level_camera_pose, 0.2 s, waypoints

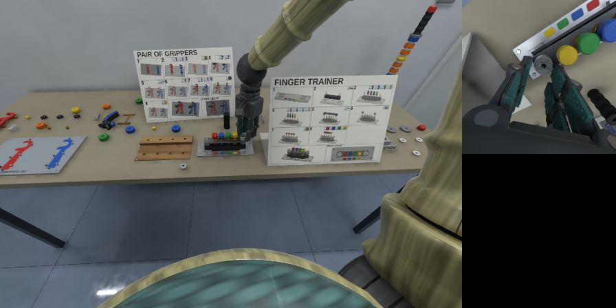R 59 435 536, 0 100 1, -71 0 71, 31. Base. Head -17 46. Camera 511, 0 72 70, 100 0 0
R515609384500600501429500571031 B500500500 E500500

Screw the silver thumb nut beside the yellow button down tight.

R515609385500600501422500562022
